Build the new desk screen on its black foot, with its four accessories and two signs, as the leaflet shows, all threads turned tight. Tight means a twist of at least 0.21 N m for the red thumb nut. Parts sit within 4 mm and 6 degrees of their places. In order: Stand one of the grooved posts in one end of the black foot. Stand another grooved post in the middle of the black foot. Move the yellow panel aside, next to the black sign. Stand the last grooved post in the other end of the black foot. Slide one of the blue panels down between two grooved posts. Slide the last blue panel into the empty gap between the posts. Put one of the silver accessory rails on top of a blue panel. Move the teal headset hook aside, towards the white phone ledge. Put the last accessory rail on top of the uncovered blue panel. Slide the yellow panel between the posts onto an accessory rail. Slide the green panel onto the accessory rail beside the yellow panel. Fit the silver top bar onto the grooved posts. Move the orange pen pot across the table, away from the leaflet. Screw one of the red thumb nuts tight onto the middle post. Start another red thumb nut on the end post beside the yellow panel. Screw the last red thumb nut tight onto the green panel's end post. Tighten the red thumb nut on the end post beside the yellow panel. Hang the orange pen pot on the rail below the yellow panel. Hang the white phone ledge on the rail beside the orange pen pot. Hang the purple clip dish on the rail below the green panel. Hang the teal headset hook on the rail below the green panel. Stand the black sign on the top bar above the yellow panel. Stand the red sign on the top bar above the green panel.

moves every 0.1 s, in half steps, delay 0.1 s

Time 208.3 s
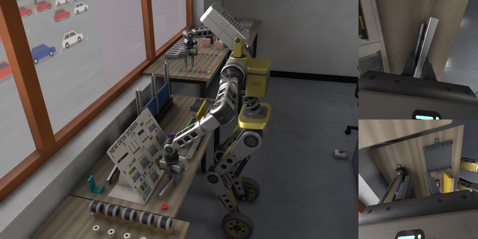C529 R509694774499600500595501469034e577641797 L481761556499600500588500453019e538662548

L500470500
L500462500
L500460500
L498462501
L500474500
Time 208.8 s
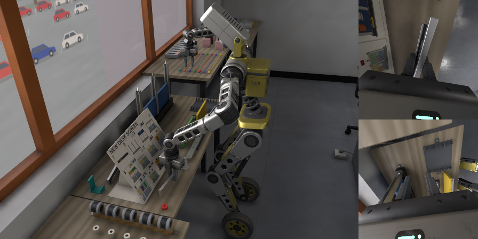C529 R509694774499600500595501469034e577641797 L481753556499600500588500453019e543661547

L500488500
hold
hold
hold
L498476507500504500500
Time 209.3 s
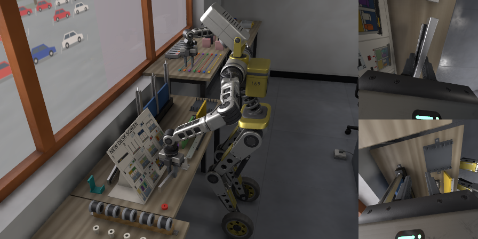C529 R509694774499600500595501469034e577641797 L481749556500600500588500453019e545661547

L495446517500506500500
R500500500 L493422528500512500500
L493408534500522500500
L491404541502530499500e506506500
L490406544501536497500
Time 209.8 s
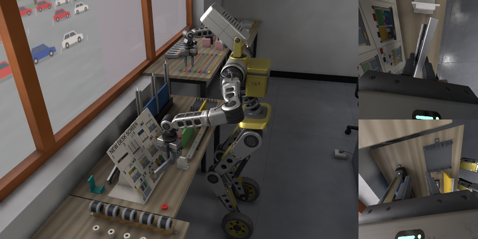C529 R509694774499600500595501469034e577640797 L480731562499600500581501441019e549661546

L489406548502542499500
L489410553502546499500
L488414557504548499500
L486416562504550499500
L486420569504552499500
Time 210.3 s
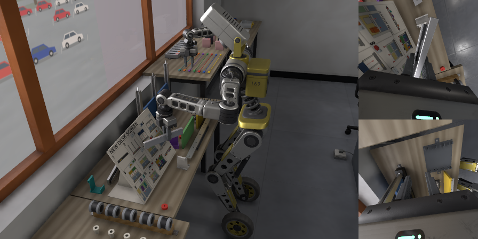C529 R509694774499600500595501469034e577641797 L477706577500600502550502413019e543661547

L485424573504554501500
L484428575504556501500
L483434580504558501500
L483440584505560502500
L480446589505562502500
